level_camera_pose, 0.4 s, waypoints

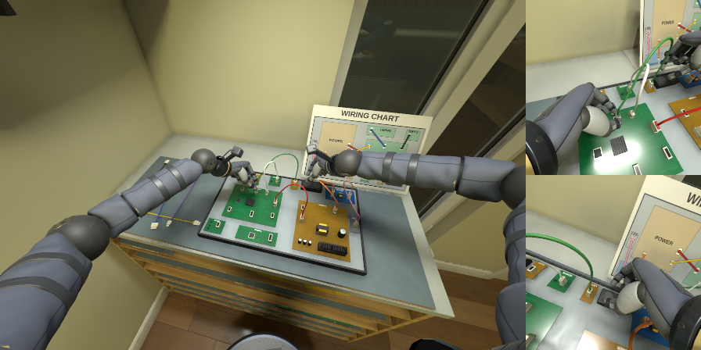R 171 531 514, -36 93 8, 23 0 97, 12, tips 15 27 124, 15 66 126, 7 43 74, -10 40 66, -21 39 59. L -28 542 482, 54 81 -23, -23 -13 -97, 2, tips 15 -34 124, 16 -58 126, 7 -44 66, -10 -42 59, -21 -41 53. Base. Camera 625, 0 71 70, 100 0 0
R543633379464593508523500597012t500500500i500500500m500500500r500500500l500500500 L493635370554581477477487403002t500500500i500500500m500500500r500500500l500500500 B500500500

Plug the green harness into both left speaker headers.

R543633379465593509524500597012t500499500m500499499l500500499 L493637370555581477477488403000t501494498i501507498
